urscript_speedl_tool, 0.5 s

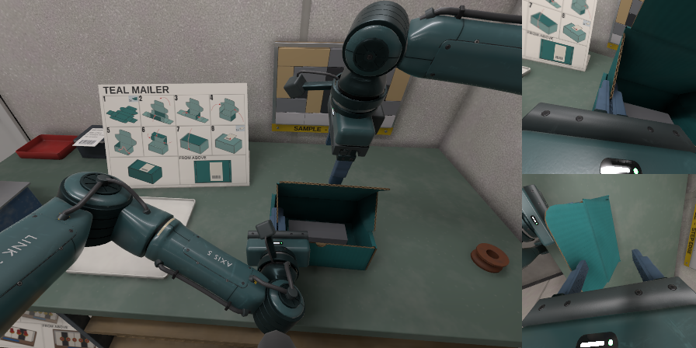R 131 261 365, 2 96 27, 9 -27 96, 80. L 36 410 365, 5 14 99, 100 -4 -4, 2. Base. Camera 1384, 0 63 78, 100 0 0

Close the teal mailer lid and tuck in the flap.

speedl(in_tool([-0.002, -0.046, 0.101, 0.27, 0.00, -0.01]), a=5) # right
rq_move(70) # right
speedl(in_tool([0.000, 0.000, 0.000, 0.00, 0.00, 0.00]), a=5) # left
rq_move(254) # left
set_base([0.000, 0.000, 0.000])
